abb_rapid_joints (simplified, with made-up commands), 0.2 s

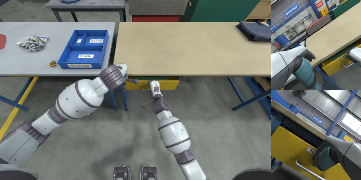R joints 15 11 -17 103 -38 -26 49, 677 -132 704, 61 0 -79, 79 0 61, 0, tips 22 48 153, 30 64 154, 6 57 151. L joints 48 34 -48 128 6 -91 56, 602 73 884, 14 0 -99, -99 0 -14, 119, tips 21 13 152, 30 -130 154, 6 -130 155. Torso joints 488. Base. Head 0 58. Camera 178 0 1439, 53 0 -85, 0 -100 0
T_ROB_R: MoveAbsJ [14.5,11.3,-17.5,103.1,-38.4,-26.2,49.1], v10, fine, tool0;
T_ROB_R: g_MoveTo 0.0;
T_ROB_R: Set_thumb [21.6,48.4,153.2];
T_ROB_R: Set_index [30.0,64.0,154.2];
T_ROB_R: Set_middle [6.1,56.6,151.2];
T_ROB_L: MoveAbsJ [47.8,34.2,-48.0,128.4,6.4,-90.6,56.3], v10, fine, tool0;
T_ROB_L: g_MoveTo 119.0;
T_ROB_L: Set_thumb [21.3,13.4,151.9];
T_ROB_L: Set_index [29.8,-129.6,153.6];
T_ROB_L: Set_middle [5.6,-130.0,154.6];
Set_torso [488.5];
Set_base [0.0,0.0,0.0];
Set_head [0.1,58.1];

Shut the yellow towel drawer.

T_ROB_R: MoveAbsJ [15.8,11.8,-18.1,102.2,-37.1,-26.5,48.7], v40, fine, tool0;
T_ROB_R: Set_thumb [21.7,52.0,152.5];
T_ROB_R: Set_index [29.8,62.3,153.6];
T_ROB_R: Set_middle [6.0,63.3,154.1];
T_ROB_L: MoveAbsJ [47.7,34.1,-48.0,128.2,6.5,-90.5,56.3], v10, fine, tool0;
T_ROB_L: Set_thumb [21.4,13.1,152.3];
T_ROB_L: Set_index [29.7,-129.7,153.8];
T_ROB_L: Set_middle [5.7,-129.7,154.5];
Set_base [-0.2,0.0,0.0];
Set_head [0.2,58.1];
